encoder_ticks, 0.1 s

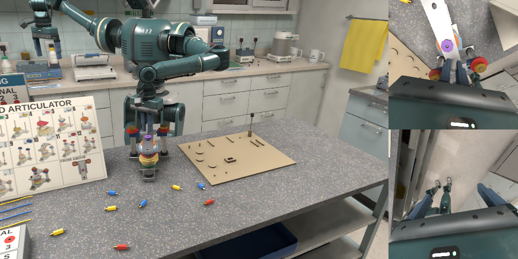R joints -23 123 37 114 -58 86 -140, 375 -300 342, 0 0 -100, 0 -100 0, 110. L joints 87 53 -93 93 -91 85 41, 492 286 152, -1 -1 -100, 1 -100 1, 13. Torso joints 504. Base. Camera 1299 813 600, -83 -35 -43, -40 92 3
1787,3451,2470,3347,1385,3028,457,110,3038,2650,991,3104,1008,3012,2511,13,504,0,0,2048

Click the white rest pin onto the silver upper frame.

1784,3454,2471,3344,1386,3027,456,110,3029,2647,988,3098,1005,3004,2508,0,504,0,0,2048
